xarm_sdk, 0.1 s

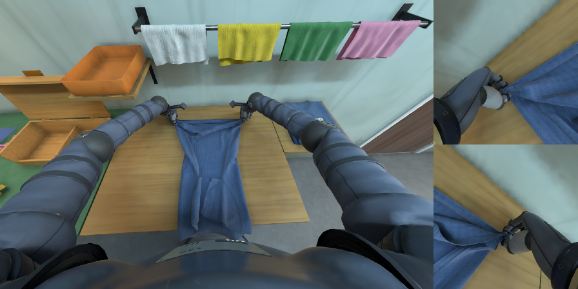R 730 -189 831, -10 1 -100, 100 1 -10, 0, tips 16 42 122, 21 57 125, 4 56 124, -12 53 122, -28 55 109. L 727 209 829, -10 0 -100, -100 -1 10, 0, tips 16 -43 122, 21 -57 125, 5 -58 124, -12 -54 122, -28 -56 109. Base. Head -3 54. Camera 123 -4 1445, 58 -3 -81, -5 -100 0
right.set_servo_cartesian([729.6, -188.6, 830.5, -174.4, -0.3, 90.3])
right.set_gripper_position(0)
right.move_thumb(16.3, 42.4, 122.0)
right.move_index(20.8, 57.3, 124.6)
right.move_middle(3.8, 55.5, 123.5)
right.move_ring(-12.4, 53.4, 121.7)
right.move_little(-28.0, 55.2, 109.4)
left.set_servo_cartesian([727.3, 208.7, 829.3, 174.4, -0.1, -89.7])
left.set_gripper_position(0)
left.move_thumb(16.0, -43.3, 121.7)
left.move_index(20.6, -57.4, 124.7)
left.move_middle(4.5, -57.5, 124.3)
left.move_ring(-12.2, -53.9, 121.9)
left.move_little(-27.6, -56.0, 108.9)
base.move(0.0, 0.0, 0.0)
head.move(-2.8, 54.5)

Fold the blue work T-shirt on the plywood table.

right.set_servo_cartesian([729.7, -190.2, 824.6, -174.4, -0.1, 90.2])
right.set_gripper_position(5)
right.move_thumb(16.8, 51.5, 118.5)
right.move_index(20.0, 50.5, 122.4)
right.move_middle(3.9, 54.3, 123.0)
right.move_little(-27.9, 55.2, 109.4)
left.set_servo_cartesian([727.5, 209.7, 824.1, 174.3, 0.1, -89.5])
left.move_thumb(16.3, -51.6, 118.4)
left.move_index(20.1, -50.0, 121.9)
left.move_middle(4.6, -54.9, 123.2)
left.move_ring(-12.2, -54.5, 121.9)
left.move_little(-27.4, -56.7, 108.9)
head.move(-2.7, 54.5)
